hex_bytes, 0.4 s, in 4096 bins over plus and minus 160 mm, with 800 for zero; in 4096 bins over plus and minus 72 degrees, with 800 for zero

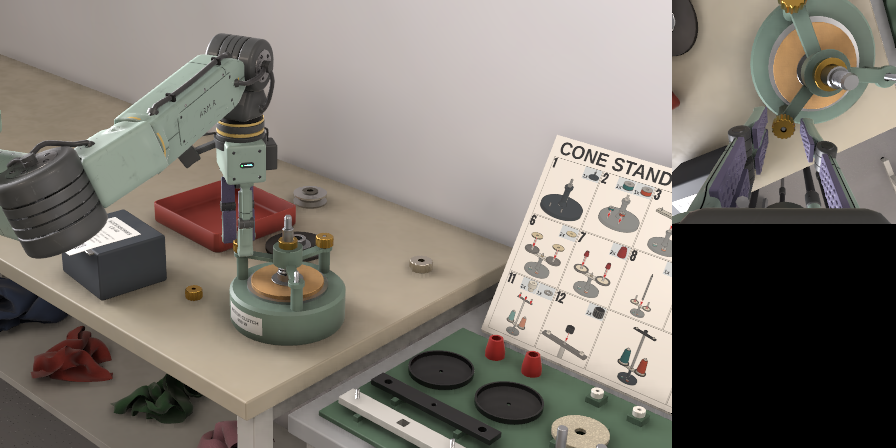R -115 656 1388, 0 100 0, 27 0 -96, 35. Base. Camera 1571, 1 42 91, 100 -2 0

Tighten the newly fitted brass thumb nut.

8008008008007FF2C3B4F800800800
